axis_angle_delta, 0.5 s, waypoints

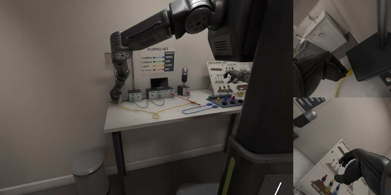R 461 -213 966, 72 -5 -69, 69 11 71, 30, tips 12 18 104, 20 61 105, 5 61 105, -8 33 56, -18 33 50. L 402 596 862, 6 -16 -98, 38 -91 17, 0, tips 9 -35 104, 18 -37 104, 5 -41 105, -8 -36 48, -18 -35 44. Base. Camera -418 395 1164, 94 -1 -33, -2 -100 -4

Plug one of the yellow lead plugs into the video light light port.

right position: 0.1 0.0 0.0; rotation: 0.55 0.83 0.01 0.1; thumb: 0.0 0.0 0.0; index: 0.0 0.0 0.0; middle: 0.0 0.0 0.0; ring: 0.0 0.0 0.0; little: 0.0 0.0 0.0
left position: 0.3 0.2 0.3; rotation: 0.05 -0.97 0.22 0.3; gripper: 0.0; thumb: 0.6 -1.1 -0.4; index: 0.0 0.1 0.0; middle: 0.0 0.5 -0.3; ring: 0.0 -0.1 -0.1; little: 0.0 0.0 -0.1
base: 0.0 0.0 0.0
